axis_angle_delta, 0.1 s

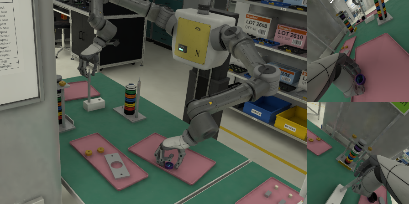R 639 -204 194, 0 0 -100, 100 -7 0, 22, tips 16 32 134, 26 71 135, 7 70 135, -11 44 71. L 680 391 22, 0 0 -100, -46 89 0, 39, tips 14 -23 134, 26 -79 135, 7 -79 135, -11 -44 71. Base. Camera 1483 1000 755, -67 -61 -43, -70 71 9

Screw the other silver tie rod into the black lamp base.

right position: -0.1 0.0 -2.3; rotation: 0.44 -0.88 -0.20 0.2; gripper: 2.3; thumb: 0.0 -0.2 0.0; index: 0.0 0.0 0.0; middle: 0.0 0.0 0.1; ring: 0.0 0.0 0.1
left position: 0.0 0.0 0.0; gripper: 4.0; thumb: 0.0 0.0 0.0; index: 0.0 0.0 0.0; middle: 0.0 0.1 0.0; ring: 0.0 0.1 0.0
base: 0.0 0.0 0.0
